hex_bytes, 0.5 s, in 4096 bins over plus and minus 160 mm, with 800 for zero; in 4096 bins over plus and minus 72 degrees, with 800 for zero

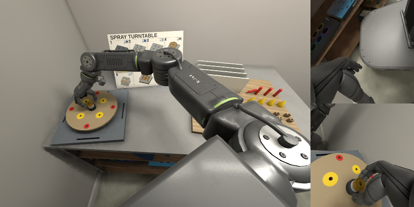R -308 452 361, 2 100 1, -85 2 -53, 36, tips 13 15 104, 20 64 105, 5 64 105, -8 34 55, -18 33 50. L -248 944 -164, -14 89 -44, -27 -46 -84, 81, tips 13 10 103, 18 -89 104, 3 -90 105, -11 -90 102, -24 -88 86. Base. Head -32 52. Camera 1376, 0 79 62, 100 0 0

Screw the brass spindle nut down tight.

8068057FF7F58017668C88008008008008008008008008008008008008008008007FD802804800800800000800800800800800800800800800800800800800800800800800800800800
